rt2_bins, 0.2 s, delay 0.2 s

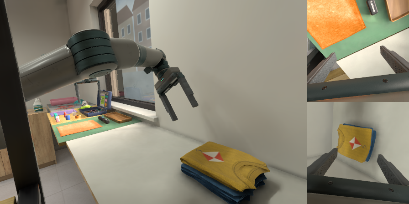R 665 -555 209, 1 -57 -82, -1 82 -57, 114. L 523 166 213, -1 -17 -98, 95 -32 4, 126. Base. Camera 218 -960 353, 59 79 -17, 79 -61 -6

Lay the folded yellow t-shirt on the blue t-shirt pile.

0 126 120 136 140 128 128 11 128 128 128 128 128 128 4 128 128 128
